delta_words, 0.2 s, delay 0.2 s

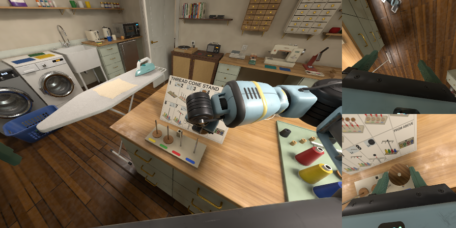R 142 385 335, 30 86 40, 81 0 -59, 56. L -415 255 94, 0 100 0, -86 0 -51, 110. Base. Camera 566, 0 67 74, 100 0 0

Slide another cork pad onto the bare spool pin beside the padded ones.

R left 79 down 3 away 9 ccw 5 close 10 L right 0 tipaway 0
